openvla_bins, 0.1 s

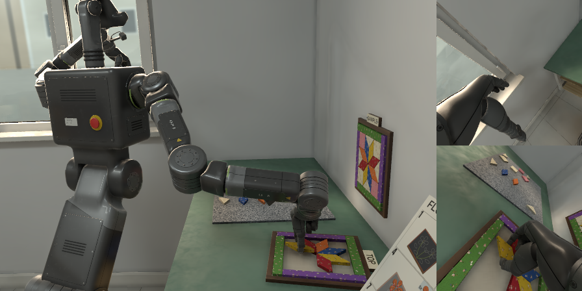R 222 270 966, 4 97 23, 7 -23 97, 19, tips 15 22 124, 15 69 126, 7 43 71, -10 41 63, -21 39 57. L -426 -306 1580, 5 97 23, -39 23 -89, 96, tips 15 12 123, 21 -106 124, 4 -106 125, -13 -107 122, -28 -104 102. Base. Camera 527, -4 -97 -23

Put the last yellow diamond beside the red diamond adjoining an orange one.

128 130 128 128 128 128 11 128 128 128 128 128 128 128 128 128 128 128 128 128 128 128 128 128 128 128 128 128 255 128 128 128 128 128 128 128 128 128 128 128 128 128 128 128 128 128 128
